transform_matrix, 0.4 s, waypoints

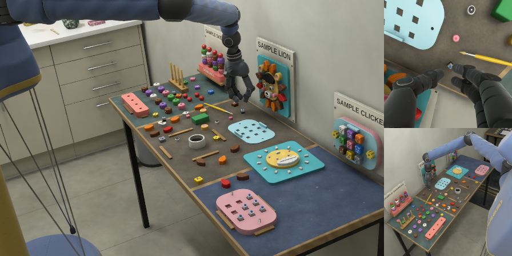R 815 -577 878, 10 -3 -99, -8 100 -4, 14, tips 0 -19 176, 15 17 178, -15 17 178. Base. Camera -621 -1880 1735, 59 67 -45, 71 -70 -11
matrix: -0.992 -0.083 0.096 0.815 -0.086 0.996 -0.034 -0.577 -0.093 -0.042 -0.995 0.878; gripper: 0.014; thumb: 0.000 -0.019 0.176; index: 0.015 0.017 0.178; middle: -0.015 0.017 0.178
base: 0.000 0.000 0.000

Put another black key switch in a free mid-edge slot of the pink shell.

matrix: -0.990 -0.102 0.098 0.823 -0.106 0.994 -0.036 -0.577 -0.094 -0.046 -0.994 0.821; gripper: 0.017; thumb: 0.000 -0.021 0.176; index: 0.015 0.019 0.178; middle: -0.015 0.019 0.178
